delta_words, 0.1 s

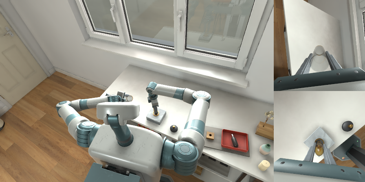R -44 1159 845, 0 100 0, 11 0 -99, 31. L -281 1126 967, 20 74 64, 37 -66 65, 58. Camera 1260, -12 73 68, 99 17 0

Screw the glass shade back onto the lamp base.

R left 1 cw 37 close 8 L up 1 tipaway 0 close 8
